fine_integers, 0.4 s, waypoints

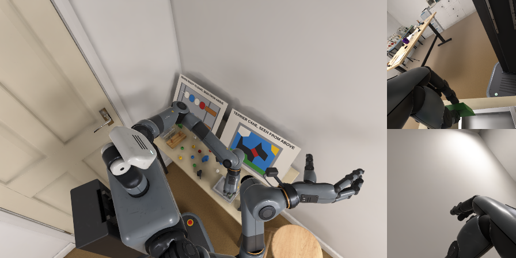R 560 -206 674, 89 44 -13, 46 -86 23, 96, tips 17 -13 122, 29 106 123, 6 107 125, -18 107 121. L 392 25 99, 0 -2 -100, 61 80 -1, 0, tips 16 -35 123, 24 -57 124, 6 -45 63, -13 -42 57. Base. Camera 157 -317 1249, 17 56 -81, 91 -40 -9
55951,-20631,67358,-21207,-7677,-19713,9600,1683,-1271,12193,2906,10597,12349,560,10700,12461,-1797,10679,12108,39183,2462,9939,10018,29716,-259,0,1607,-3464,12294,2440,-5704,12438,560,-4486,6304,-1345,-4175,5691,0,0,0

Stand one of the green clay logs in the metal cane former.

55933,-20614,67370,-21204,-7680,-19711,9600,1682,-1267,12194,2905,10594,12350,560,10697,12462,-1797,10676,12109,38934,2449,9317,10889,29446,-148,24,1787,-4422,12022,2344,-4744,12075,560,-4436,6371,-1334,-4179,5683,-24,1,8
